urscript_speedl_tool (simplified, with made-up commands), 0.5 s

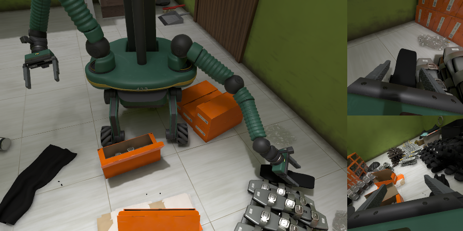R -541 609 802, 29 39 -87, -96 18 -24, 110. L 613 953 576, 77 61 -19, -37 19 -91, 86. Base. Camera 1050, 2 70 71, 100 -3 0

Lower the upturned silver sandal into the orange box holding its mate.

right: speedl(in_tool([0.000, 0.000, 0.000, 0.00, 0.00, 0.00]), a=5)
right: rq_move(0)
left: speedl(in_tool([-0.035, 0.001, 0.056, 0.00, 0.00, 0.00]), a=5)
left: rq_move(56)
set_base([0.000, 0.000, 0.000])
